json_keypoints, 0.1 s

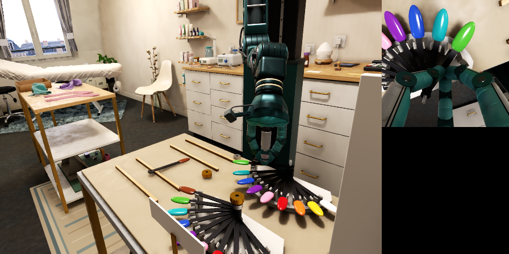R 426 210 83, 0 -1 -100, -92 -38 0, 0, tips 0 -9 153, 7 4 152, -6 4 153. Base. Camera 942 424 377, -71 -61 -35, -63 77 -6
{"arm": {"points": [426.1, 211.0, 202.9, 435.5, 213.6, 82.9, 417.0, 206.0, 82.9], "thumb": [0.0, -9.0, 152.8], "index": [6.6, 3.8, 152.2], "middle": [-6.3, 3.6, 152.7]}, "base": [0.0, 0.0, 0.000]}

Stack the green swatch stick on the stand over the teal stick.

{"arm": {"points": [426.0, 211.0, 195.8, 435.5, 213.7, 75.8, 417.0, 206.0, 75.8], "thumb": [0.0, 1.2, 147.3], "index": [-3.9, -2.3, 145.5], "middle": [5.7, -3.2, 145.2]}}
